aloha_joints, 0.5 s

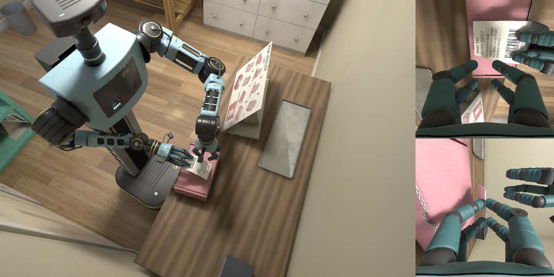R joints -37 1 -34 121 -67 -20 49, 390 -14 145, 94 24 -26, 25 7 97, 0, tips 18 -5 131, 19 8 131, -19 9 131, -19 -5 131. L joints 61 20 -67 96 64 -104 82, 449 42 186, 0 0 -100, -97 -25 0, 22, tips 19 19 131, 19 -19 131, -19 -19 131, -19 19 131. Torso joints 778. Base. Camera 668 -311 1113, -24 40 -89, 85 53 0
[1.069, 0.352, -1.172, 1.677, 1.111, -1.807, 1.430, 0.19, 0.019, 0.019, 0.131, 0.019, -0.019, 0.131, -0.019, -0.019, 0.131, -0.019, 0.019, 0.131, -0.652, 0.014, -0.601, 2.117, -1.166, -0.354, 0.857, 0.00, 0.018, -0.005, 0.131, 0.019, 0.008, 0.131, -0.019, 0.009, 0.131, -0.019, -0.005, 0.131, 0.778, 0.000, 0.000, 0.000]

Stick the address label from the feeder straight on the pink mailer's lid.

[1.071, 0.351, -1.170, 1.676, 1.115, -1.810, 1.424, 0.20, 0.019, 0.019, 0.132, 0.019, -0.019, 0.131, -0.019, -0.019, 0.131, -0.019, 0.020, 0.131, -0.671, -0.002, -0.607, 2.112, -1.212, -0.336, 0.881, 0.00, 0.018, -0.002, 0.130, 0.019, 0.001, 0.129, -0.019, 0.004, 0.129, -0.019, 0.000, 0.129, 0.778, 0.000, 0.000, 0.000]
